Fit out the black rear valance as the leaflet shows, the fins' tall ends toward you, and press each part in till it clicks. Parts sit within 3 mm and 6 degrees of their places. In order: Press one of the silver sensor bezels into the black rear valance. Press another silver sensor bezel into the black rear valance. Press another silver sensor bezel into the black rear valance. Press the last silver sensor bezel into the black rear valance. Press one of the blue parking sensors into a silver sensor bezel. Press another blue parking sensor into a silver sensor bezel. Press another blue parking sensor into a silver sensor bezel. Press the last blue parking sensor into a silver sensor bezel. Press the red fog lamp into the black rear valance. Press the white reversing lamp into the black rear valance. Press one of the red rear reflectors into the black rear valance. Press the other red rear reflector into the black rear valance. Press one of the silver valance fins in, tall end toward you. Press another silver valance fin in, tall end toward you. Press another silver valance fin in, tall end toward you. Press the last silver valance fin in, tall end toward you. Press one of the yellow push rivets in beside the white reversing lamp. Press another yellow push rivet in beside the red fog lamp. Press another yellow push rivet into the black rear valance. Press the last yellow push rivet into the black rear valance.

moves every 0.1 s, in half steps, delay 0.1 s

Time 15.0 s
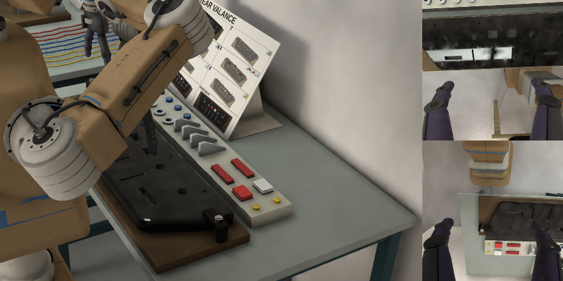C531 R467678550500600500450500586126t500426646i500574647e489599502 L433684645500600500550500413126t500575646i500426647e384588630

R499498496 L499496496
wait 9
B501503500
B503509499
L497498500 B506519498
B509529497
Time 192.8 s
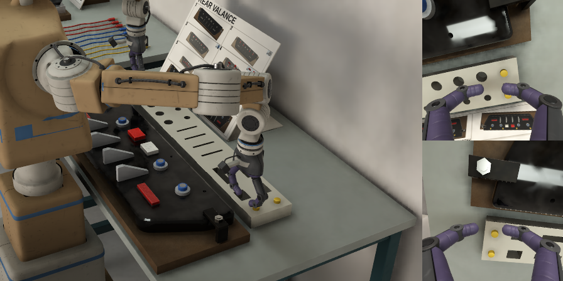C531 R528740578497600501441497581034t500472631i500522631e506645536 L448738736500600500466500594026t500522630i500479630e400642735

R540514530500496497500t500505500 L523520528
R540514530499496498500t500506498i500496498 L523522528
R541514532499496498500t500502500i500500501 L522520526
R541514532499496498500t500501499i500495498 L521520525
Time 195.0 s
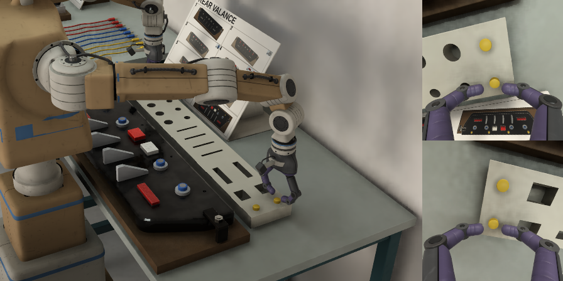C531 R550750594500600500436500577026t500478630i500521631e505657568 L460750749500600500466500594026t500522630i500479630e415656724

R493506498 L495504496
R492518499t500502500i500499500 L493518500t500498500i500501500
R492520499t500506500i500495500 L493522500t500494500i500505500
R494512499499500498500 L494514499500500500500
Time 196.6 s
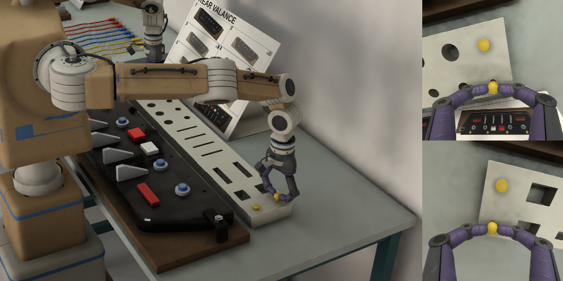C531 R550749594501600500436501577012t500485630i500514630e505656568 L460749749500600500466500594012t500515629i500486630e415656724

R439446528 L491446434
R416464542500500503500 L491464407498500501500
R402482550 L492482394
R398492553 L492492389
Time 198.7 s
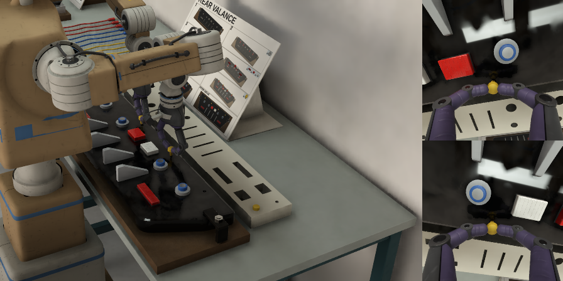C531 R480742632499600501436499577012t500485630i500514631e498648587 L457741672500600498465502594012t500515629i500486630e426647710

R502500499 L498498501
R503500500 L501498502
hold
hold
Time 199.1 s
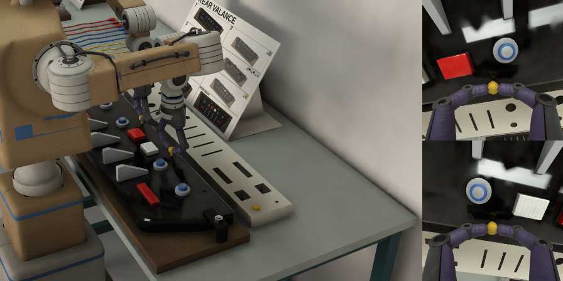C531 R481742632499600501436499577012t500485630i500513630e498648587 L457741673500600498465502594012t500515629i500486630e426647710

hold
R498498497 L497500500
R498502497 L497504500
R499506498 L497508500
R499506498 L496508498
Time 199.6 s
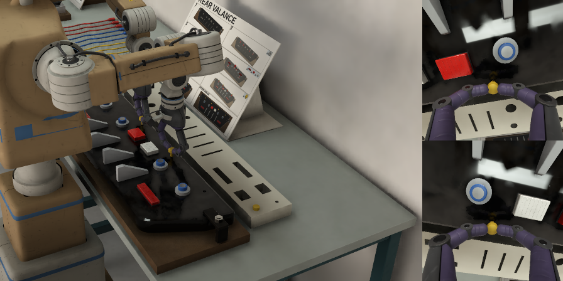C531 R481743632499600501436499577012t500485630i500513630e498649587 L457742673500600498466502594012t500515629i500486630e426648710

hold
L499500498
hold
hold
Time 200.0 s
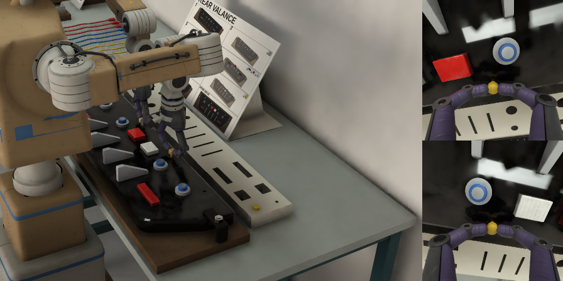C531 R481743632499600501436499577012t500485630i500513630e498649587 L457744673500600498466502594012t500515629i500486630e427649710

R497508500 L497506500
R497516500t500503499i500493497 L497514500t500496499i500506497
R499514498t500501500i500498499 L499514498t500499499i500502499
Rt500499500i500501500 L499504498t500501500i500499500
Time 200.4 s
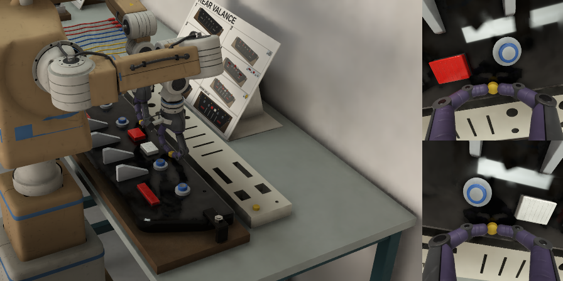C531 R481746632499600501436499577012t500485630i500513631e498651587 L457746673500600498466502594012t500515630i500486630e427650710

R499486498t500497500i500503500 L497486500t500503500i500497500
R499474496t500495500i500505500 L497474502t500505500i500495500
R508478487t500493500i500507500 L492478516t500507500i500493500
R517492475t500496500 L489492526t500504500
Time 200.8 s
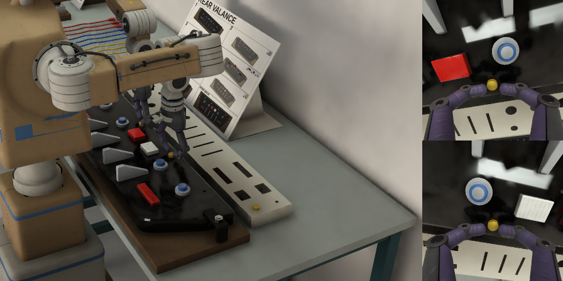C531 R481743632499600501436498577021t500480630i500517631e498650586 L457743673500600498466502594020t500520630i500483630e426649710

R513506481i500503500 L490506520i500497500
R506514491 L495514506
R500516497 L497516500
R499518498 L497516500
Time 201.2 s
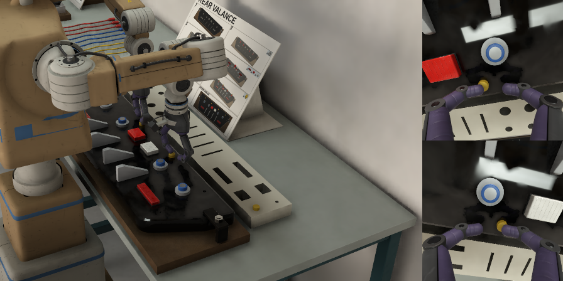C531 R483744629499600501436498577027t500477630i500521629e500650583 L456744677501600498466502594026t500523630i500480629e424649713

L497514502
R501512494i500502505 Li500498504
Li500497506
Ri500503507 Li500497507
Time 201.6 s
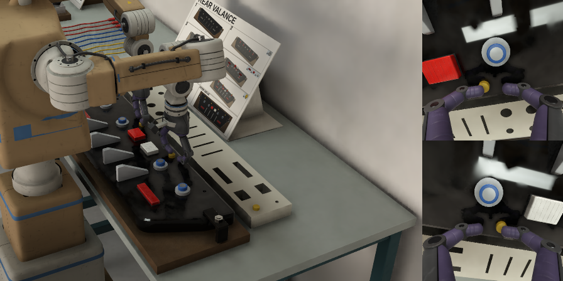C531 R483745629499600502436498577026t500477630i500520626e500651583 L456745676501600497466503594026t500523630i500480626e424650713

R501506494 L497506502i500496507
R501490494i500503508 L497490502i500496508
R506476491t500501500i500504506 L496476508t500499500i500496505
R527482475t500503499i500498500 L492482533i500499502
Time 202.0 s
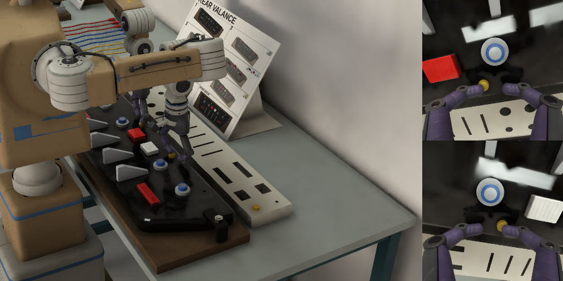C531 R483744629499600502436498577028t500477630i500522631e500651583 L456744677501600498466502594027t500523630i500479631e424650714

R550494456499500498500t500501500i500498498 L487494564i500501499e471486539
R566504439 L484504586i500502498
R577506433 L482506597
R581506431e519494431 L482508603503500500500
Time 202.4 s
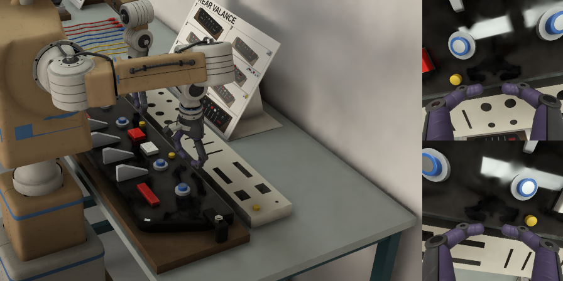C531 R495744619499600501436499577026t500479630i500521631e504649574 L454744691500600498466502594027t500522630i500478631e419647721

R581506431499500498500e513492441 L483506602
R582508429 L482508603
R581508431 L483506602
R579510432 L482510600
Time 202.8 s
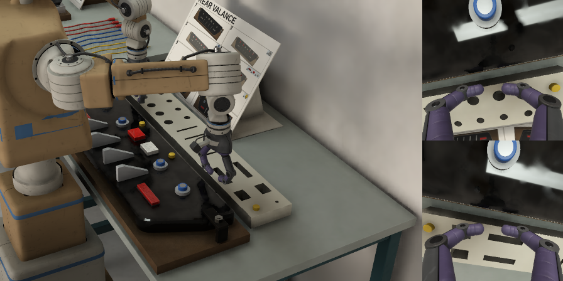C531 R512746605499600501436499577026t500479630i500521631e507648560 L450746713500600499466501594026t500522630i500479631e408647730

R579508432499500498500 L485508601
R577508433 L484508596503500500500
R568510440 L484508586
R553510454 L487510567
